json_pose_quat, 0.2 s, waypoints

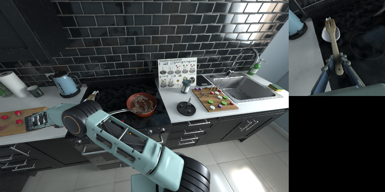R 528 550 54, 66 -14 -74, -21 -98 -1, 23. Base. Camera 3 123 670, 74 -11 -67, -14 -99 0
{"arm": {"position": [0.528, 0.550, 0.054], "rotation": [0.035, 0.926, -0.100, 0.361], "gripper": 0.023}, "base": [0.000, 0.000, 0.000]}

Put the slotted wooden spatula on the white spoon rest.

{"arm": {"position": [0.527, 0.548, 0.049], "rotation": [0.038, 0.928, -0.100, 0.358], "gripper": 0.000}}
